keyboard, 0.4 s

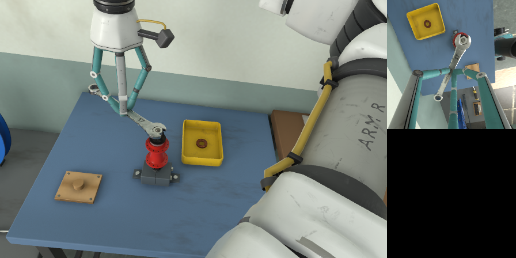R -97 388 424, 0 100 0, -71 0 -70, 7, tips 0 -12 200, 6 8 201, 0 9 199. Camera 554, 8 71 70, 99 -11 0

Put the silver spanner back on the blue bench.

> a11 r1 w6 z50
